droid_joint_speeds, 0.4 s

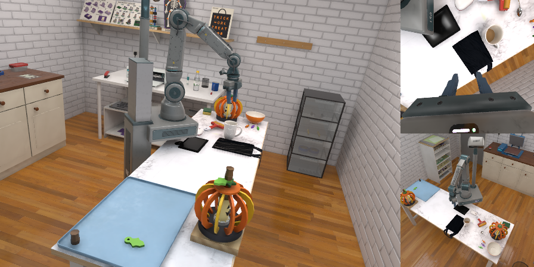R joints 23 -5 -16 131 2 49 34, 321 -203 305, 10 -2 -99, 96 27 10, 42. Torso joints 567. Base. Camera -668 -1463 738, 50 78 -38, 86 -50 11

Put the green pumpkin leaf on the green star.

[0.23, 0.01, -0.15, -0.01, -0.15, -0.03, 0.52, 0.61, 0.000, 0.000, 0.000, 0.000]
